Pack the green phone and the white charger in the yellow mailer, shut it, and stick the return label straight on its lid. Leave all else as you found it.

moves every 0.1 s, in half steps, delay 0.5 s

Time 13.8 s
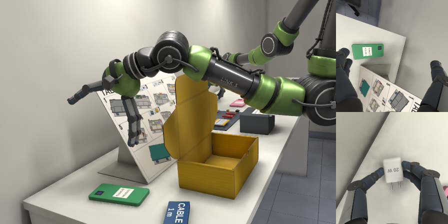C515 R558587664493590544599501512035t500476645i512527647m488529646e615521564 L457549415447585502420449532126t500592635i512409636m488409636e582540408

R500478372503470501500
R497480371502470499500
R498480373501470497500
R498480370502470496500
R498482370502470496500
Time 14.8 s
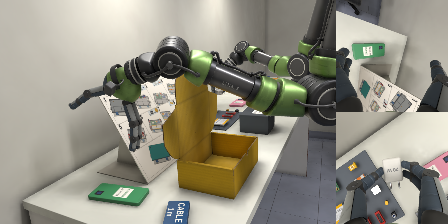C515 R557573614469587539582504557035t500476645i512527646m488529646e631540526 L457549415447585503420449532126t500592635i512409636m488409636e582540408

R499478375498468494500
R499476375498466494500
R498476373498466494500
R499478375497464495500
R499478375497464495500
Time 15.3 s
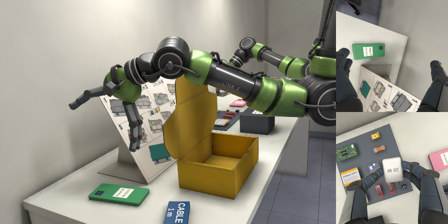C515 R556569586464588532567500575035t500476645i512527646m488529646e639542513 L457549414447585503420449532126t500592635i512409636m488409636e582540408

R499478375498464497500
R499478375498462497500
R499480375496462498500
R499482375496462498500
R499484377497464499500
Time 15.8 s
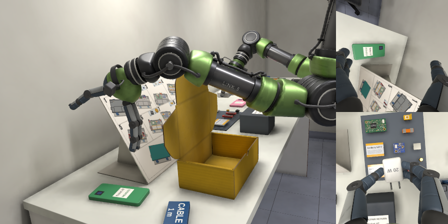C515 R556564554461590520542498591035t500476645i512527646m488529646e646541505 L457549414447585503420449532126t500592635i512409636m488409636e582540408

R500486393498468501500
R500488415497474502500
R499492450497484502500
R499496477498492501500t500512497i500486496m500493499
Rt500509498i500488497m500495499
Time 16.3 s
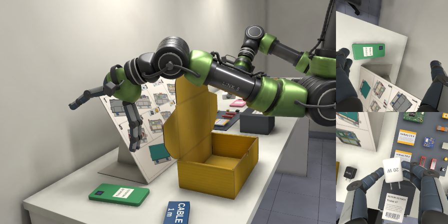C515 R555559529459591509518498598035t500476645i512527646m488529646e653541504 L457549414447585503420449532126t500592635i512409636m488409636e582540408

hold
R503500501
hold
hold
R503500501 L503498501
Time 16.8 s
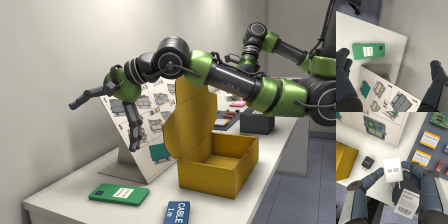C515 R555558514458591502503499600035t500476645i512527646m488529646e655540506 L457549414447585503420449532126t500592635i512409636m488409636e582540408

hold
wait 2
R503500501
hold
Re503488498 Le503488501
Re508478497 Le506480501
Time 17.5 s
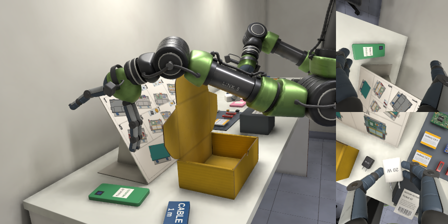C515 R555558515458591502503499600036t500475645i512527647m488529646e655540506 L457549414447585503420449532126t500592635i512409636m488409636e582540408

R503500501e511468495 Le510472500
Re512464497 L503502501e510468500
Re514458495 Le510462500
Re512454497 Le512458499
R502500499e512450497 Le512454499
Re512448497 Le510452500
Re509448496 Le510450500
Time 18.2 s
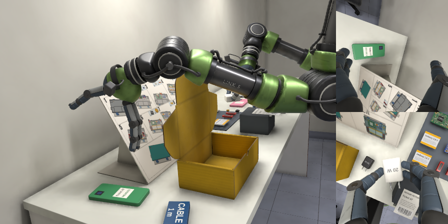C515 R555558515458591502503499600036t500475645i512527647m488529646e657536505 L457549414447585503420449532126t500592635i512409636m488409636e584536408

Re509448496 Le507452500
Re508450497 Le507452500
Re506450498 L503498501e506452501
Re503450498 L503498501e504452499
Re502454499 Le503456501
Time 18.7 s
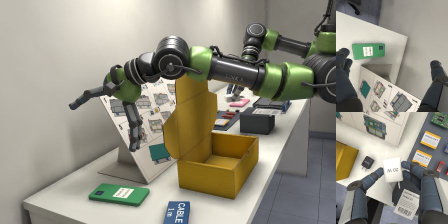C515 R555558515458591502503499600036t500475645i512527647m488529646e660524504 L457549415447585503420449532126t500592635i512409636m488409636e586526408

R503498501e502460499 Le500462500
Re500468500 Le500468500
R503496501e500474500 Le500474500
Re500482500 L502496499
hold
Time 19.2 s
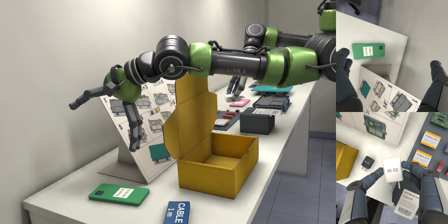C515 R555558515458591502503499600036t500475645i512527647m488529646e661513504 L457549415447585503420449532126t500592635i512409636m488409636e587515408

hold
hold
L503526505500498493500
L506556508500498486500
L507588514499498470500
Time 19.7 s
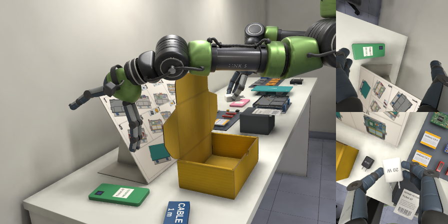C515 R555558515458591502503499600036t500475645i512527647m488529646e661508504 L457549415447585503420449532126t500592635i512409636m488409636e587510408

L507602517498498455500
L506608520495500443500
L507606522493502440500
L508590519490502446500
L509568513493502458500
L508538509496502476500
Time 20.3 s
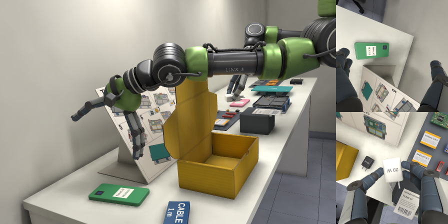C515 R555558515458591502503499600036t500475645i512527647m488529646e661508504 L458563417461592502413463531126t500592635i512409636m488409636e581509408

L505514504498500489500
hold
L503496501500500500500
hold
hold
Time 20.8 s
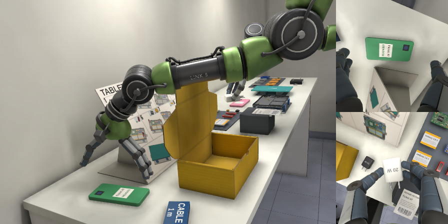C515 R555558515458591502503499600036t500475645i512527647m488529646e661508504 L460582420497600497406499533126t500592635i512409636m488409636e561502411

L501520502
L501540502500502500500
L501552502
L500550500
L502544499
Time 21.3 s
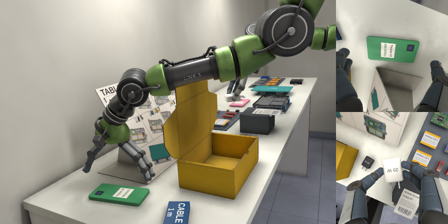C515 R555558515458591502503499600036t500475645i512527647m488529646e661508503 L461583421499600496406500533126t500592635i512409636m488409636e561502411

L502532499
L503518501
hold
hold
hold
